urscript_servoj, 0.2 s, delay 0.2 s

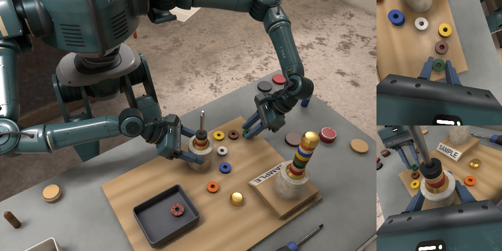R joints 59 15 -85 97 -141 36 -155, 448 168 70, 34 77 -53, 92 -40 1, 71. L joints 73 68 -92 82 -59 77 -104, 420 351 32, -18 -53 -83, -95 31 0, 30. Torso joints 366. Base. Camera 932 -81 784, -60 27 -75, 40 92 0
servoj([1.0356, 0.2531, -1.4791, 1.6951, -2.4655, 0.6247, -2.7024]) # right
rq_move(89) # right
servoj([1.2665, 1.1954, -1.5990, 1.4227, -1.0263, 1.3480, -1.8216]) # left
rq_move(185) # left
set_torso([0.366])
set_base([0.000, 0.000, 0.0000])

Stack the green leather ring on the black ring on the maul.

servoj([1.0341, 0.2535, -1.4783, 1.6958, -2.4690, 0.6242, -2.7016]) # right
rq_move(112) # right
servoj([1.2908, 1.2111, -1.5862, 1.4484, -1.0286, 1.3740, -1.7937]) # left
rq_move(255) # left
set_base([0.000, 0.000, 0.0001])
